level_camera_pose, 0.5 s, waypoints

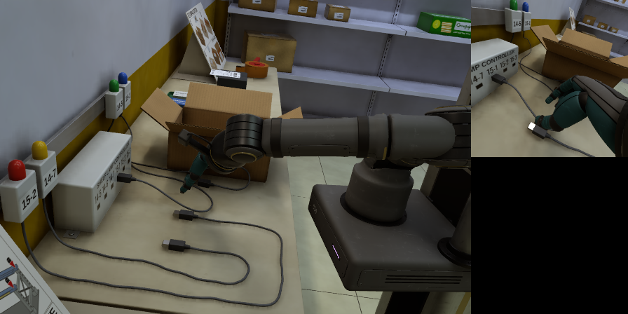R -48 415 713, -49 87 4, 9 0 100, 16, tips 12 19 105, 13 60 105, 6 36 62. Base. Camera 492, 5 44 90, 99 -12 0
R488604428451587504509500600016t500500500i500500500m500500500 B500500500

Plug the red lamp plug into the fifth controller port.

R497611425450587505510500599017
